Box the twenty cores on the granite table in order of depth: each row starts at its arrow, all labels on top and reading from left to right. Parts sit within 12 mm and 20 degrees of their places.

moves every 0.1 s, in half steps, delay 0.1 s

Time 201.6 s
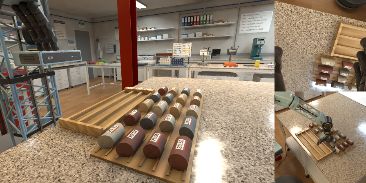C514 R419491363500600501528499596152t500408676i530590678m500590678r470590678e370356444

hold
B505500494
B518500480
B534499463
R504504496 B544498453
R501502496 B542498454
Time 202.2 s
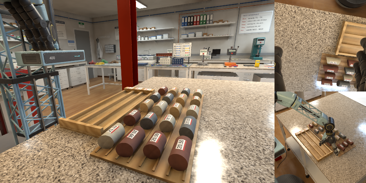C514 R418490355500600500535500594152t500408676i530590678m500590678r470590678e373356441

B531499466
hold
R499498504
hold
hold
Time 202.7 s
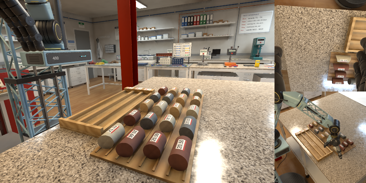C514 R416490346500600501542499591152t500408676i530590678m500590678r470590678e379356433

hold
hold
hold
hold
hold
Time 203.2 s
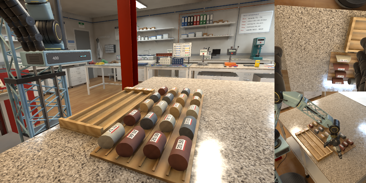C514 R416491346500600501542499591152t500408676i530590678m500590678r470590678e379356433

Ri500503499r500503499
Ri500513494r500513494
Ri500520490r500520490
Ri500528482r500528482
Ri500522485r500522485
Ri500515489r500515489
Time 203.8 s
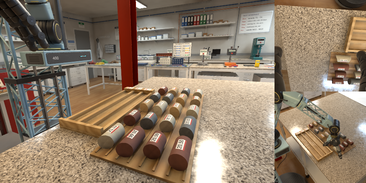C514 R416491346500600501542499591152t500407676i530609669m500590678r470609669e379356433

Ri500508494r500508494
hold
hold
R509502505t500504500m500496500
R522508511t500507500m500493500
R544516522500504500500t500510500m500490500
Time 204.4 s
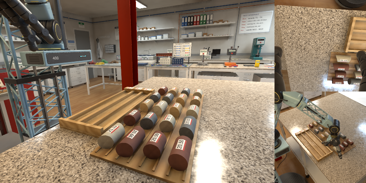C514 R417491346500600501542499591152t500408676i530625657m500589678r470625657e379356433

R566524533500506500500t500511500m500490500
R584528543500512500500t500510499m500490499
R592532547500518500500t500508499m500490499
R593532548500524500500t500507499m500489499
R593534548501528498500t500506500m500489500
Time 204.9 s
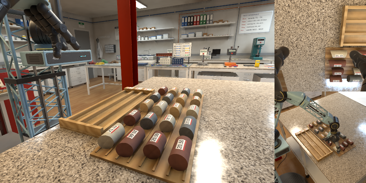C514 R434497355500600501550499587126t500423676i530625657m500573678r470625657e387357433

R593536548501532498500t500507500m500489500
R593536548500536497500t500507500m500489500
R593536548500538497500t500508500m500489500
R592536547500542497500t500509500m500488500
R592536547501544498500t500509500m500488500
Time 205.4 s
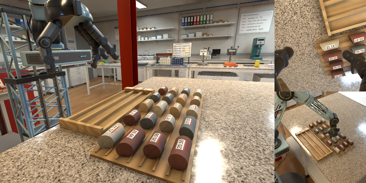C514 R457506367501600501573499568101t500432676i530625657m500557678r470625657e400360432

R592536547501546498500t500509500m500488500
R592536547500546497500t500509500m500488500
R592538547500548497500t500509500m500488500
R590538548500548497500t500509500m500495500
R589540547500546497500t500509500m500495500
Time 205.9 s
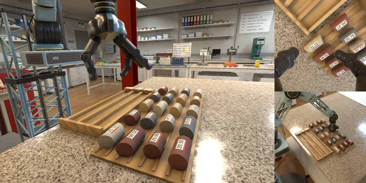C514 R481515379502600501595498532072t500444676i530625657m500539678r470625657e418366434

R590538545500544497500t500511500
R590540545498544499500t500512500
R592540547498544499500t500512500
R590540548500540497500t500503499i500499501m500493499r500499501
R589540547500536497500t500510497i500496504m500481495r500496504
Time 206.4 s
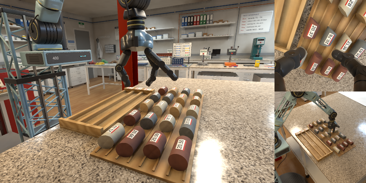C514 R504526391502600500600498491053t500458676i530625657m500535678r470625657e437374440

R589542544500534497500t500502500i500499500m500501500r500499500
R592544547498530499500t500504500m500500501
R592544547498524499500t500500501i500503497m500511503r500503497
R589542547500518497500i500503497r500503497
R583540542500512497500i500503497r500503497
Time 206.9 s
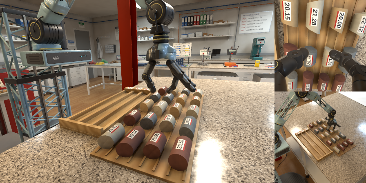C514 R527537404502600499593497463043t500464675i530620661m500530678r470620661e455387447

R566532533498508499500i500503497r500503497
R547522525i500503497r500503497
R525512514i500506494r500506494
R509504505
hold
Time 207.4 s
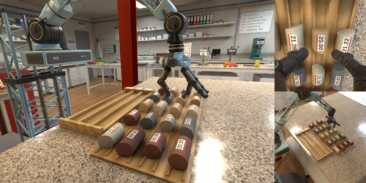C514 R542544411502600498590497457047t500464675i530618663m500534678r470618663e466396452

hold
R500502500
R502514501
R502528504
R502540504
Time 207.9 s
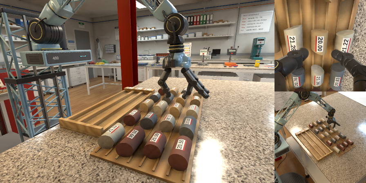C514 R542545411503600498590496457047t500464675i530619662m500534678r470619662e466397452

R502548501500500497500
R500550500
R498544499
R500530500500500500500
R499522502
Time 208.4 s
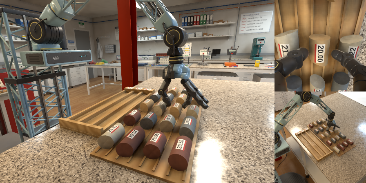C514 R543557412504600498590496457047t500464675i530619662m500534678r470619662e470404450

R500510500
hold
hold
Rt500501500m500498500
Rt500505500m500495500
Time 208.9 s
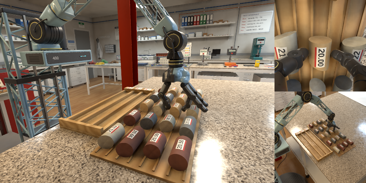C514 R543559412504600498590496457047t500464675i530619662m500534678r470619662e471405450

Rt500508500
Rt500499500m500495500
Rt500508498i500504496m500486496r500504496
Rt500517494i500501499m500470489r500501499
Rt500527490i500497502m500461482r500497502
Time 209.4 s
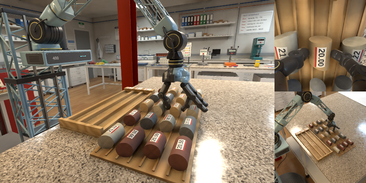C514 R543559412504600498590496457042t500465676i530619662m500530678r470619662e471405450

R498494499i500495504m500462483r500495504
R498482499t500527491i500495504m500461483r500495504
R499462502i500497502r500497502
R496446507i500498501r500498501
R488432529i500498501r500498501
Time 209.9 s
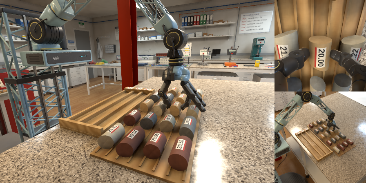C514 R543556412504600498590496457039t500467675i530610669m500529678r470610669e470403450

R477430551i500497502r500497502
R466446576i500495503r500495503
R459470591
R457492600
R455498601i500497501r500497501
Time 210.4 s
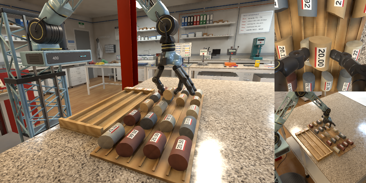C514 R536543426504600498590495457039t500467675i530605672m500529678r470605672e462389460

R455502601
R455504599i500497502r500497502
R455504599i500495502r500495502
R455504599
R455504601i500498501r500498501
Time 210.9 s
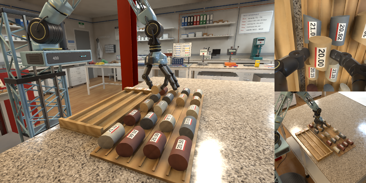C514 R524544452504600498590495457039t500467675i530601674m500529678r470601674e458381474

R455504599i500497501r500497501
R458502593
R463502584
R471502565
R482500543
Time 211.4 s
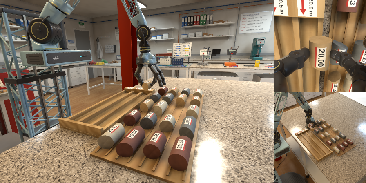C514 R513545476504600498590496457039t500467675i530595676m500529678r470595676e454376489

R489500519
hold
hold
hold
R500498500i500514493r500514493
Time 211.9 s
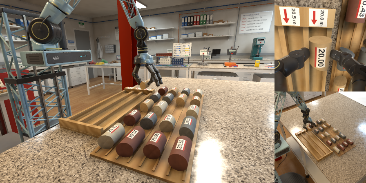C514 R511546482504600498590496457039t500467675i530595676m500529678r470595676e453375492

Ri500515492r500515492
Ri500515491r500515491
Ri500515490r500515490
Ri500514490r500514490
Ri500512490r500512490
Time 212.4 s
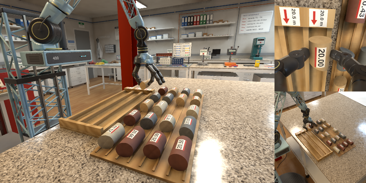C514 R511546482504600498590496457039t500467675i530612667m500529678r470612667e453375492

Ri500509492r500509492
hold
hold
R499510504
R499524510
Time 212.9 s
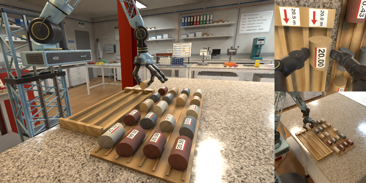C514 R511546482504600498590496457039t500467675i530626656m500529678r470626656e453375492

R501540514502500501500
R504544511
R502542507
R502532507
R500524506
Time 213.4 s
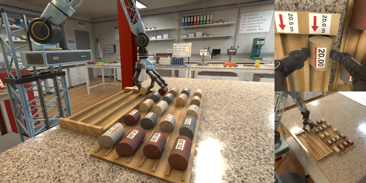C514 R511555484503600499590497457039t500467675i530626655m500529678r470626655e460382492

R502516504
R499508502
hold
R500500500
hold
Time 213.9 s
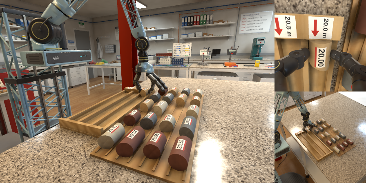C514 R511559485503600499590497457038t500467675i530626655m500529678r470626655e462385493

Rt500520494m500470489
Rt500507498m500489497
R500498500t500499500m500500501
R500486500m500501500
R501468498
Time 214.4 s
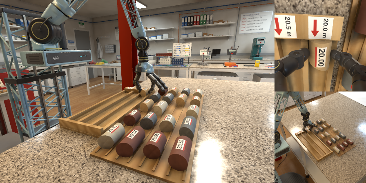C514 R511559485503600499590497457041t500466675i530626655m500530678r470626655e462385492

R510444488
R525434477i500500501m500502500r500500501
R550446456i500499501r500499501e486484488
R569470441t500500501
R580492431
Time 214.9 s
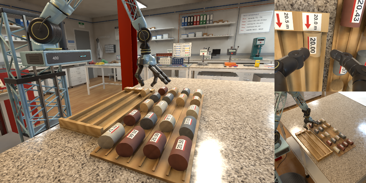C514 R517547481504600499590496457042t500466675i530627655m500531678r470627655e456378491

R584502430i500503497r500503497
R582508428
R584510430
R584510430
R581510430498500496500
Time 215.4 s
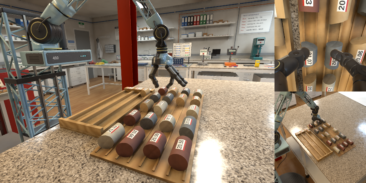C514 R538547463502600499590498457043t500466676i530623659m500532678r470623659e466388482

R576510433r500503497
R569508441
R553506456i500503497
R536504470
R517502486
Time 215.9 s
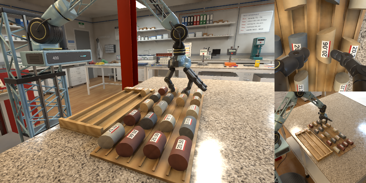C514 R557549447503600499590497457043t500466676i530623659m500532678r470623659e474401473

hold
hold
R499498502500500500500
hold
hold
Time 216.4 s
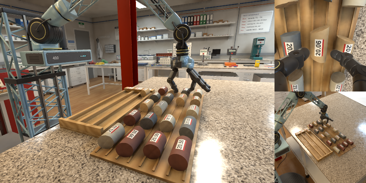C514 R559549446504600499590496457043t500466676i530623659m500532678r470623659e475402472

R499514502t500498500m500502500
R499530502
R499542502
R500540500
R498532499
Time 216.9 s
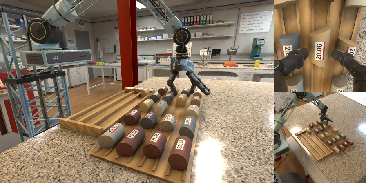C514 R559554446504600499590496457046t500464676i530623659m500534678r470623659e477405472

R498522499
R500510500
R500504500
hold
hold
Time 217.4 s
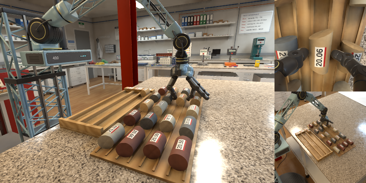C514 R559559446504600499590496457046t500464676i530623659m500534678r470623659e478408471

Rt500501500i500502498m500497500r500502498
Rm500495500
hold
Rm500499500
Rt500511497i500501499m500486496r500501499
Rt500521494i500498502m500471489r500498502
Rt500528490i500494505m500461482r500494505
Ri500492506m500462483r500492506
R500494500t500527490i500491506m500461483r500491506
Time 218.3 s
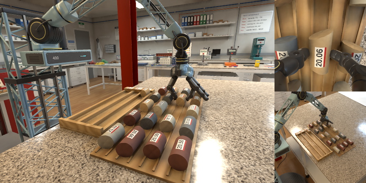C514 R559560446504600499590496457039t500467675i530619662m500529677r470619662e478408471

R500486500t500527491i500493505r500493505
R497470500i500492505r500492505
R496448502i500492505r500492505
R479430506500494500500
R453426515500482500500i500494503r500494503
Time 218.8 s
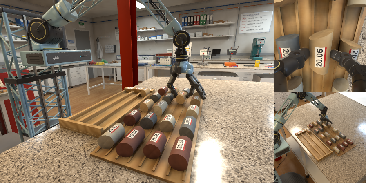C514 R558554446504600499590496457039t500467675i530606671m500529677r470606671e476405472

R432440521500460500500
R428462523499434502500i500496502r500495502
R435484518499414502500i500495502r500495502
R444496516500406503500
R451500514500406503500i500496502r500496502
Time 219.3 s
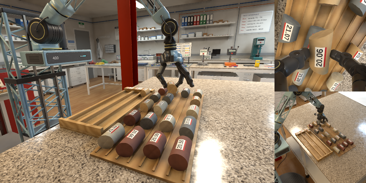C514 R544542451505600499600495499039t500467675i530599674m500529677r470598675e464388468

R454500514502406501500
R457500513502406501500
R458500512502404501500
R461500512500404500500
R461502512500406500500e478498458
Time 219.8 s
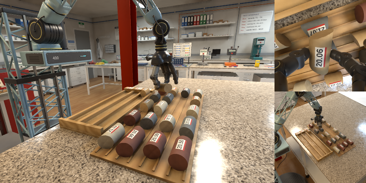C514 R532543454503600503566496575039t500467675i530595676m500529677r470594677e456384454

R461500512500406500500
R460500513500406503500
R460500513500406503500
R459502515502406501500
R454502516500406500500
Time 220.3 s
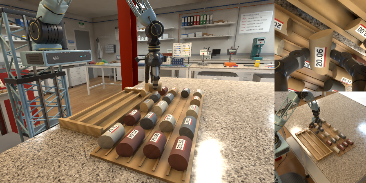C514 R522544457499600504487496599039t500467675i530595676m500529677r470594677e451384443

R450502515500406500500
R445502518500410500500
R438502520502418501500
R438500520502436501500
R449500517502462501500
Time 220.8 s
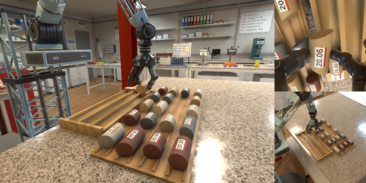C514 R508545461497600502419496559039t500467675i530595676m500529677r470594677e445383435

R467500511500484500500
hold
hold
hold
hold
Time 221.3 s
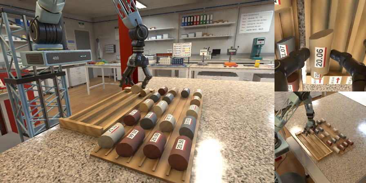C514 R501545464497600502410496543039t500467675i530595676m500529677r470594677e443381435

R502512501
R505526504
R508540507498500499500
R509544511
R507540514
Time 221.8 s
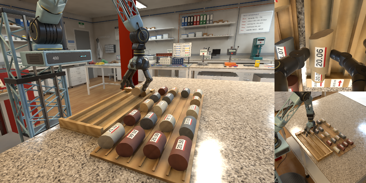C514 R502550464497600502410496543039t500467675i530595676m500529677r470594677e447385435

R504534511
R503524508
R500516506
R502508504
hold
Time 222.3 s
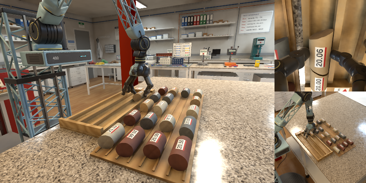C514 R503559467497600501410497543039t500467675i530595676m500529677r470594677e454390438

hold
R500498500
hold
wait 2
R500500500t500516495m500475491
Rt500503499m500495499
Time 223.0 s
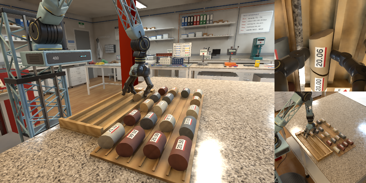C514 R503559467497600501410497543039t500468675i530595676m500529677r470594677e454390438

R500494500t500499500m500501500
R500480500
R502460494500502500500t500499500
R504442477500512500500
R506440463500530500500i500514492m500501500r500515492
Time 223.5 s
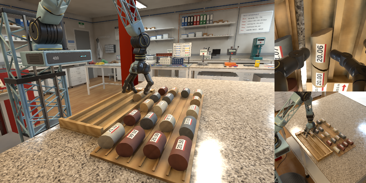C514 R504554466497600501411497545041t500466675i530595676m500531678r470594677e451388438

R508458454502558501500i500520488m500502500r500517491
R508482454502582501500i500521487r500517490
R508496457500592500500i500516489r500516489
R507498464500594500500i500511491r500514489
R505498467500594500500i500507494
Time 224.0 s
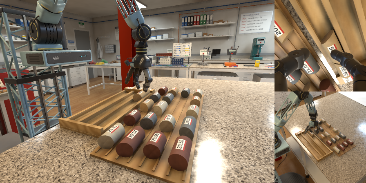C514 R506546455498600503453497588043t500466675i530619662m500532678r470616664e444381438

R505500470500594500500r500506495
R503502471500594500500
R505502473500594500500i500501499
R503502471500592500500
R505502473500592500500
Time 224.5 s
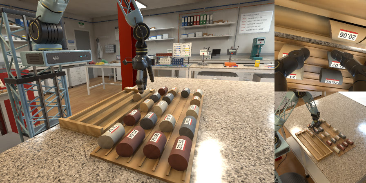C514 R507547448501600504535496593043t500466675i530624657m500532678r470625657e446379444

R504502474500592500500
R504502474498594499500
R503504471498594499500
R505504470500592500500
R505504467500592500500
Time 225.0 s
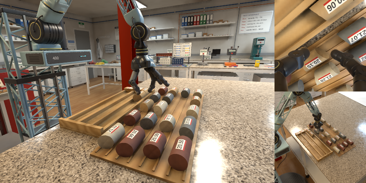C514 R508547441504600502593496536043t500466675i530624657m500532678r470625657e449378453

R507504464500590500500
R507506461498586499500
R507506458498574499500
R507504461500550500500
R505502470500526500500
